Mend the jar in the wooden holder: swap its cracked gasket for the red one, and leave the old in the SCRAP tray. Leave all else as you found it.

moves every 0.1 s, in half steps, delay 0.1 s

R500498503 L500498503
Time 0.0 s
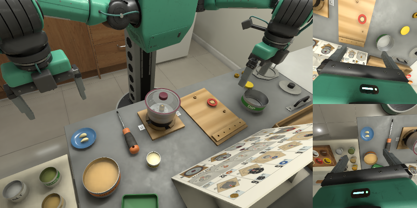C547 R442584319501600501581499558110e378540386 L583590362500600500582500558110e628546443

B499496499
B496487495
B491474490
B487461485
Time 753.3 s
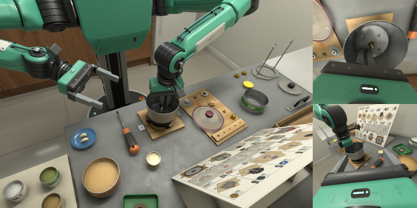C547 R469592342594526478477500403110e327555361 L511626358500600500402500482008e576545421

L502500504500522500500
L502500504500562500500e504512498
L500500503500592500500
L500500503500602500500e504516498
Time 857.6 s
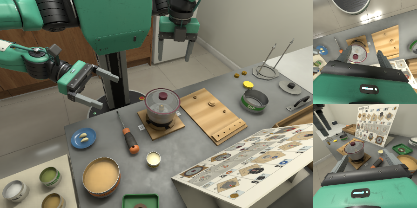C547 R469592342594526478477500403110e327555360 L516583375500600500600500504080e579518444

hold
hold
hold
hold
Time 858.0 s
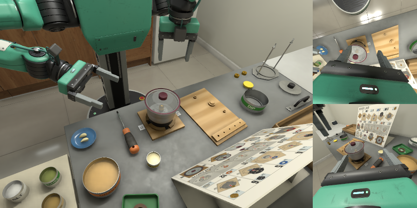C547 R469592342594526478477500403110e327555360 L516583375500600500600500504080e579518444

hold
hold
hold
hold
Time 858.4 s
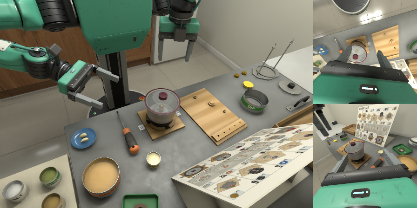C547 R469592342594526478477500403110e327555360 L516583375500600500600500504080e579518444

done
